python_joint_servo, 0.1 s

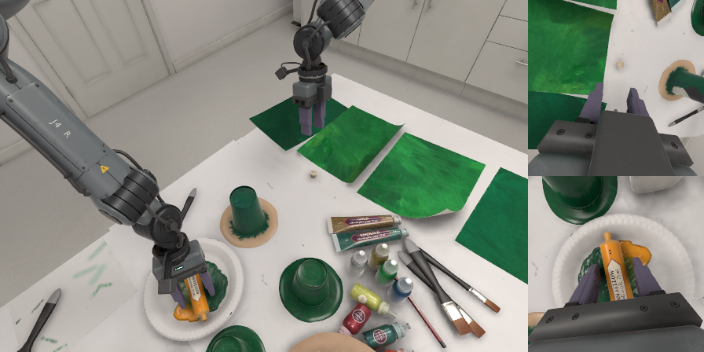R joints 62 61 -121 79 -16 -18 -52, 438 -507 22, 35 -13 -93, -36 -93 0, 54. L joints 47 17 -82 101 -72 -50 158, 361 -35 141, 22 -19 -96, 0 -98 20, 42. Torso joints 529. Base. Camera 724 -496 659, -50 39 -77, 69 72 -9
right.servo_j([1.078, 1.073, -2.108, 1.385, -0.279, -0.315, -0.916])
right.gripper.move(0.054)
left.servo_j([0.825, 0.294, -1.432, 1.758, -1.252, -0.879, 2.761])
left.gripper.move(0.042)
torso.move(0.529)
base.move(0.000, 0.000, 0.000)

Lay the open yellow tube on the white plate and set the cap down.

right.servo_j([1.080, 1.074, -2.108, 1.387, -0.280, -0.315, -0.916])
right.gripper.move(0.056)
